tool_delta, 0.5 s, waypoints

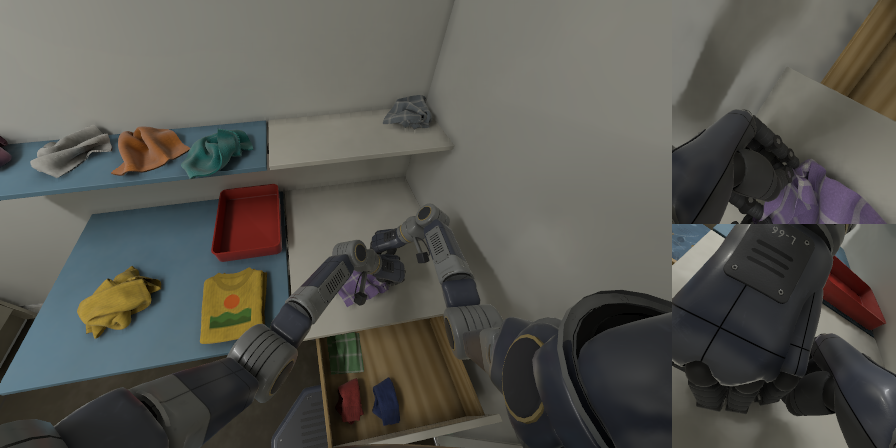R 145 745 425, 0 100 0, -100 0 8, 0, tips 22 51 120, 22 62 127, 4 43 120, -12 48 121, -27 50 109. L 164 742 348, 9 97 22, -99 7 8, 0, tips 13 -41 122, 24 -46 124, 4 -45 125, -12 -47 122, -27 -49 109. Base. Head -10 52. Camera 1549, 0 79 61, 100 0 0

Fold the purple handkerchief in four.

R495486502500500495500t498526483i497472488m500500500r500500500l500500500 L494485504499500495500t503489496i496510496m501504498r500500500l500500500 B500500500
